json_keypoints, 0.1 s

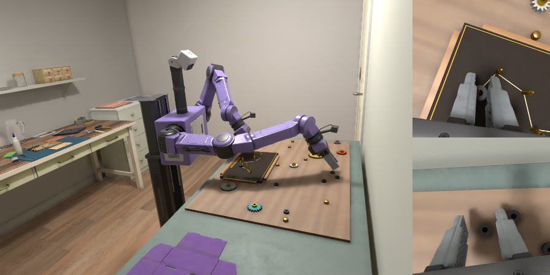R 791 -193 854, 56 1 -83, 0 -100 -1, 38. L 442 -43 873, 56 0 -83, 0 -100 0, 17. Base. Camera 650 -1317 1356, -32 89 -31, 95 31 -11
{"right": {"points": [723.2, -193.9, 952.7, 790.8, -163.9, 853.9, 791.0, -221.9, 853.5]}, "left": {"points": [374.8, -43.7, 972.7, 442.1, -62.1, 873.3, 442.1, -24.6, 873.5]}, "base": [0.0, 0.0, 0.000]}

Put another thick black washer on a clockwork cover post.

{"right": {"points": [723.4, -194.1, 950.3, 791.0, -164.1, 851.5, 791.2, -222.1, 851.1]}, "left": {"points": [374.6, -43.3, 970.6, 441.8, -53.0, 871.1, 441.9, -33.0, 871.2]}}
